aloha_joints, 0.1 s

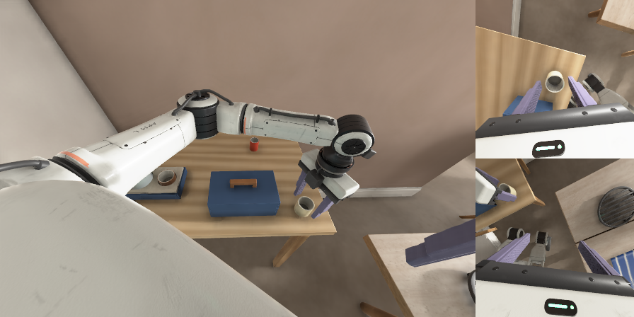R joints 111 60 -87 127 -68 100 -110, 330 -229 217, 0 0 -100, 0 -100 0, 128. L joints 82 9 -87 85 82 -91 41, 450 -15 52, 0 0 -100, -57 -82 0, 70. Torso joints 267. Base. Head 31 46. Camera 138 42 496, 59 36 -73, 52 -85 0
[1.433, 0.161, -1.524, 1.488, 1.431, -1.583, 0.722, 0.55, 1.943, 1.044, -1.518, 2.221, -1.190, 1.749, -1.925, 1.00, 0.267, 0.000, 0.000, 0.000, 0.549, 0.811]

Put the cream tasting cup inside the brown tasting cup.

[1.433, 0.161, -1.523, 1.488, 1.431, -1.583, 0.722, 0.34, 1.943, 1.044, -1.518, 2.221, -1.190, 1.749, -1.925, 1.00, 0.267, 0.000, 0.000, 0.000, 0.548, 0.811]
